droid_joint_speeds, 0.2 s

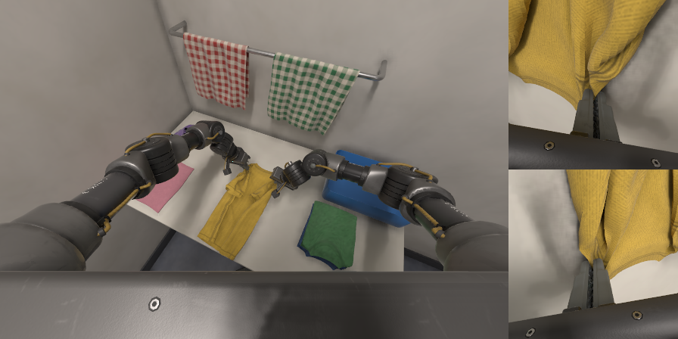R joints 50 24 -81 85 -46 -42 150, 547 -105 31, 37 19 -91, 35 88 33, 3. L joints 61 4 -83 36 -53 0 88, 625 40 31, 10 -41 -91, 45 83 -33, 3. Torso joints 856. Base. Head 0 56. Camera 121 0 759, 56 0 -83, 0 -100 0

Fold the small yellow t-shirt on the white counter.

[0.00, -0.01, 0.00, -0.04, 0.05, 0.00, -0.04, 0.99, 0.01, -0.07, -0.02, -0.15, 0.02, 0.05, -0.02, 0.98, 0.000, 0.000, 0.000, 0.00, 0.00, 0.00]
